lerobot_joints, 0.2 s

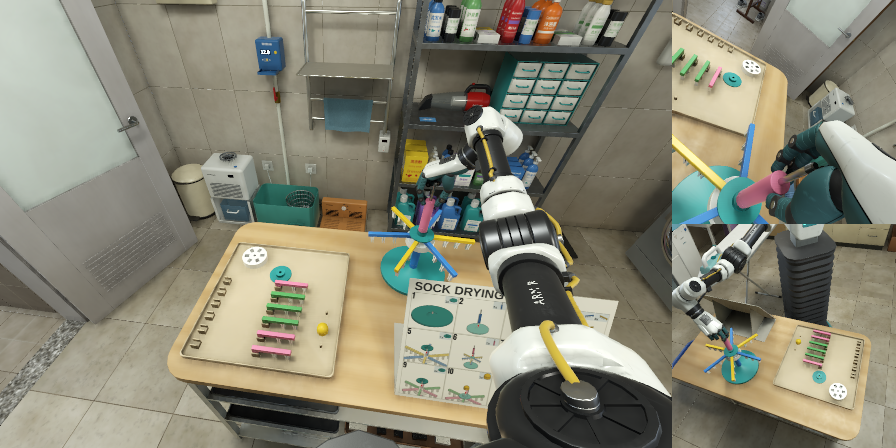R joints 52 50 46 65 -94 -62, 487 -586 300, -2 4 -100, 81 58 0, 16, tips 15 30 124, 24 63 125, 5 60 125, -11 43 56, -22 42 51. Torso joints 440. Base. Head -30 42. Camera 64 -48 790, 64 -37 -67, -50 -87 0
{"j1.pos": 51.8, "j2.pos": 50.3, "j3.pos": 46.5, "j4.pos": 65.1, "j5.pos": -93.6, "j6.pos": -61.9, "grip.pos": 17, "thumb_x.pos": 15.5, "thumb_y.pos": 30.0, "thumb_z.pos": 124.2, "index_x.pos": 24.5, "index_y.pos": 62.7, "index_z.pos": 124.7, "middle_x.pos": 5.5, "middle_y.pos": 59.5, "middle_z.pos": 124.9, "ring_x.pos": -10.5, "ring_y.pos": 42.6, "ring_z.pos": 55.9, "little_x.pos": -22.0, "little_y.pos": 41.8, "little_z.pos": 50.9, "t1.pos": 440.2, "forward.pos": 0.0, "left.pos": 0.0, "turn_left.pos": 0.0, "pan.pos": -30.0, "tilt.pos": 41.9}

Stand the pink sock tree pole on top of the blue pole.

{"j1.pos": 52.1, "j2.pos": 50.3, "j3.pos": 45.8, "j4.pos": 64.8, "j5.pos": -93.4, "j6.pos": -62.4, "grip.pos": 2, "thumb_x.pos": 16.8, "thumb_y.pos": 48.9, "thumb_z.pos": 118.1, "index_x.pos": 22.0, "index_y.pos": 52.5, "index_z.pos": 121.5, "middle_x.pos": 5.4, "middle_y.pos": 50.5, "middle_z.pos": 120.3, "ring_x.pos": -10.7, "ring_y.pos": 42.8, "ring_z.pos": 55.6, "little_x.pos": -21.3, "little_y.pos": 41.0, "little_z.pos": 51.6, "t1.pos": 440.2, "forward.pos": 0.2, "left.pos": 0.0, "turn_left.pos": 0.0, "pan.pos": -30.0, "tilt.pos": 41.9}
